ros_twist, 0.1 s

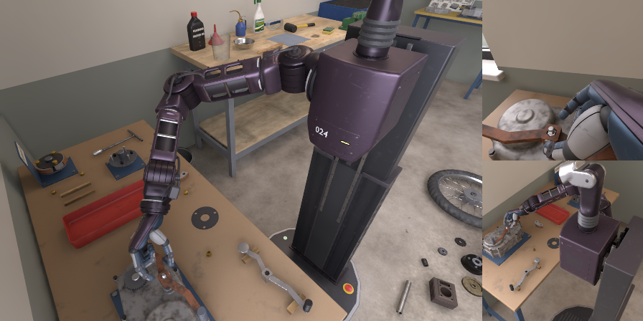R 568 -102 965, 4 71 -71, 100 -6 0, 20, tips 12 17 105, 12 63 105, 5 37 62, -8 34 56, -18 33 50. Base. Camera 614 199 1490, -52 -54 -66, -72 70 -1

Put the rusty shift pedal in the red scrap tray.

twist: {linear: {x: -0.002, y: 0.031, z: -0.053}, angular: {x: 0.00, y: 0.00, z: 0.00}}
gripper: {position: 0.014}
thumb: {thumb_x: 0.000, thumb_y: 0.000, thumb_z: 0.000}
index: {index_x: 0.000, index_y: 0.000, index_z: 0.000}
middle: {middle_x: 0.000, middle_y: 0.000, middle_z: 0.000}
ring: {ring_x: 0.000, ring_y: 0.000, ring_z: 0.000}
little: {little_x: 0.000, little_y: 0.000, little_z: 0.000}
cmd_vel: {linear: {x: 0.000, y: 0.000}, angular: {z: 0.00}}
